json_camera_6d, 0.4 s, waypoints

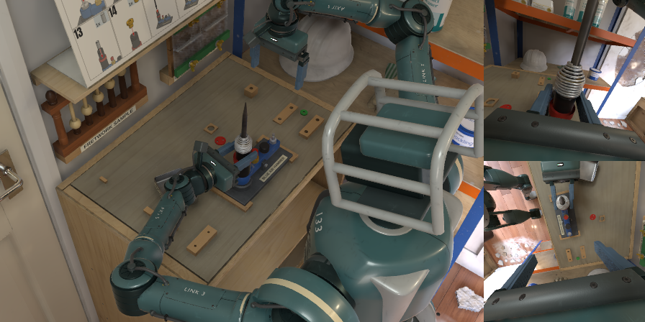R 79 -200 1327, -3 65 76, -80 -47 37, 110. L 7 -27 1438, 71 -46 53, 70 56 -44, 46. Base. Camera 2101, 4 -65 -76
{"right": {"position": [0.079, -0.200, 1.327], "rotation": [-0.598, 0.596, -0.536, -0.801, -0.471, 0.370], "gripper": 0.110}, "left": {"position": [0.007, -0.027, 1.438], "rotation": [0.094, -0.688, -0.720, 0.702, 0.559, -0.442], "gripper": 0.046}, "base": [0.000, 0.000, 0.000]}

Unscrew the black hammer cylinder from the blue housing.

{"right": {"position": [0.079, -0.200, 1.327], "rotation": [-0.598, 0.595, -0.537, -0.801, -0.470, 0.371], "gripper": 0.110}, "left": {"position": [0.008, -0.024, 1.436], "rotation": [0.115, -0.664, -0.739, 0.259, 0.738, -0.623], "gripper": 0.046}, "base": [0.000, 0.000, 0.000]}
